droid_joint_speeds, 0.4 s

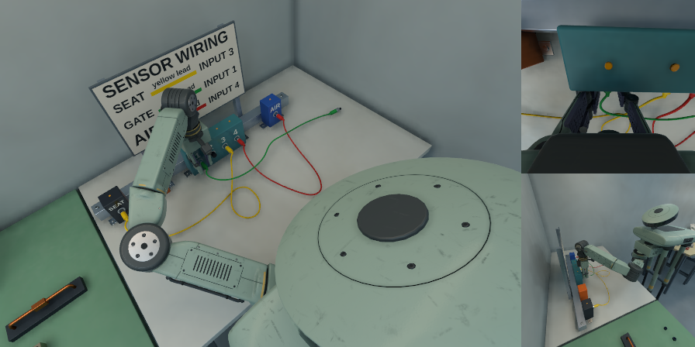R joints -46 107 74 92 72 104 128, 734 -23 62, 0 0 -100, 3 -100 0, 28. Torso joints 556. Base. Camera 113 155 771, 52 -32 -79, -62 -78 -9

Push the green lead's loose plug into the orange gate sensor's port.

[0.07, 0.18, -0.10, 0.02, -0.20, 0.06, -0.52, 0.76, 0.000, 0.000, 0.000, 0.000]
